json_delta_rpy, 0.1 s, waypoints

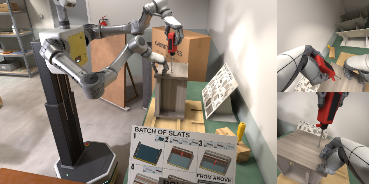R 682 -71 1077, 4 36 -93, 100 -2 3, 24, tips 15 31 134, 24 70 136, 7 71 135, -11 71 132. L 750 -35 1242, 1 1 -100, -83 56 -1, 35, tips 14 -25 134, 24 -76 135, 6 -76 135, -12 -68 131. Base. Camera 807 -1200 1509, -20 87 -45, 98 21 -3

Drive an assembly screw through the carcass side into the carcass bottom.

{"right": {"position": {"x": 0.3, "y": 0.3, "z": -15.6}, "rotation": {"roll": 0.9, "pitch": 1.9, "yaw": 0.0}, "grip": 0.22, "thumb": {"thumb_x": 0.4, "thumb_y": -0.2, "thumb_z": 0.1}, "index": {"index_x": 0.0, "index_y": 0.2, "index_z": 0.1}, "middle": {"middle_x": 0.0, "middle_y": -0.2, "middle_z": 0.2}, "ring": {"ring_x": -2.8, "ring_y": 10.4, "ring_z": 4.1}}, "left": {"position": {"x": 2.8, "y": -0.4, "z": -7.8}, "rotation": {"roll": 0.2, "pitch": 0.3, "yaw": -0.8}, "grip": 0.19, "thumb": {"thumb_x": -1.0, "thumb_y": -49.9, "thumb_z": -23.0}, "index": {"index_x": -2.9, "index_y": 30.3, "index_z": -11.8}, "middle": {"middle_x": -0.2, "middle_y": 19.3, "middle_z": -7.1}, "ring": {"ring_x": 0.0, "ring_y": 5.1, "ring_z": -1.0}}, "base": {"forward": 0.1, "left": 0.1, "turn_left": 0.0}}
